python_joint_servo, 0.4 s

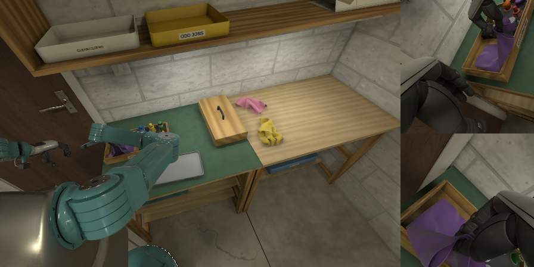R joints 59 30 -71 99 26 -77 66, 534 -121 915, 0 0 -100, 100 -2 0, 0, tips 16 38 124, 22 50 126, 5 49 125. L joints 92 41 -105 115 51 -50 54, 469 90 978, 0 0 -100, -81 58 0, 39, tips 15 -20 124, 21 -74 126, 4 -74 126. Torso joints 363. Base. Camera -134 -405 1609, 65 -14 -75, -28 -96 -6
right.servo_j([1.031, 0.531, -1.244, 1.723, 0.461, -1.345, 1.155])
right.gripper.move(0.000)
right.move_thumb(0.016, 0.038, 0.124)
right.move_index(0.022, 0.050, 0.126)
right.move_middle(0.005, 0.049, 0.125)
left.servo_j([1.610, 0.710, -1.825, 2.002, 0.891, -0.875, 0.944])
left.gripper.move(0.039)
left.move_thumb(0.015, -0.020, 0.124)
left.move_index(0.021, -0.074, 0.126)
left.move_middle(0.004, -0.074, 0.126)
torso.move(0.363)
base.move(0.000, 0.000, 0.000)

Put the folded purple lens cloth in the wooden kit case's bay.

right.servo_j([1.030, 0.479, -1.246, 1.574, 0.455, -1.252, 1.110])
right.move_thumb(0.018, 0.061, 0.115)
right.move_index(0.019, 0.034, 0.118)
right.move_middle(0.005, 0.041, 0.121)
